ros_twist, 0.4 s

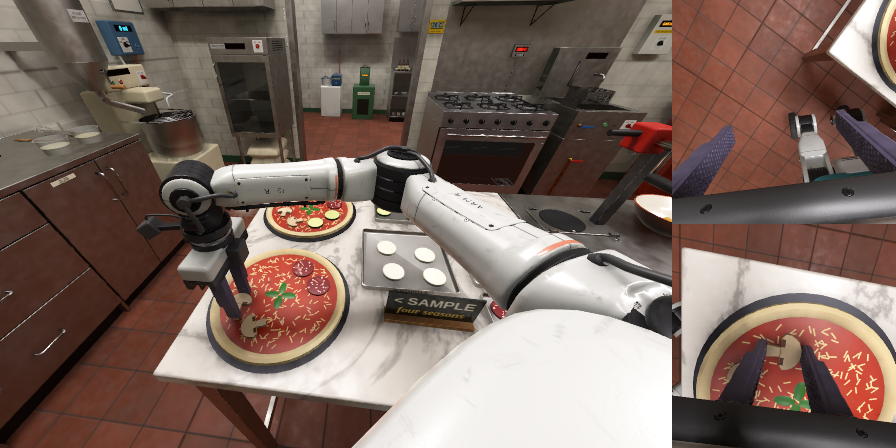R 485 -68 27, 0 0 -100, 74 -67 0, 44. L 369 213 211, 0 0 -100, 0 -100 0, 128. Base. Head -37 38. Camera 139 -52 444, 63 -48 -61, -61 -80 0

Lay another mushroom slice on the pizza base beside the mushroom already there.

right_twist: {linear: {x: -0.001, y: 0.001, z: -0.005}, angular: {x: 0.00, y: 0.00, z: 0.00}}
right_gripper: {position: 0.053}
left_twist: {linear: {x: 0.000, y: 0.000, z: 0.000}, angular: {x: 0.00, y: 0.00, z: 0.00}}
left_gripper: {position: 0.128}
cmd_vel: {linear: {x: 0.000, y: 0.000}, angular: {z: 0.000}}
head: {pan: 0.00, tilt: 0.00}
